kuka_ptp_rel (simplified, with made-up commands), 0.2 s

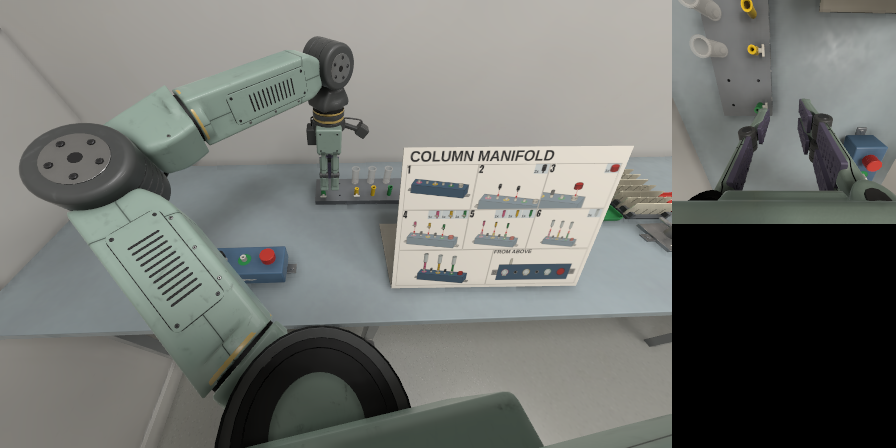R joints -45 112 79 102 66 96 39, 691 -79 122, 0 1 -100, -99 15 1, 37. Torso joints 598. Base. Head -10 50. Camera 232 -14 484, 64 -11 -76, -18 -98 0

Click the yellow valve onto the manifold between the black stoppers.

PTP_REL {A1 8.33, A2 0.26, A3 2.84, A4 -5.68, A5 0.77, A6 -0.38, A7 -2.00}
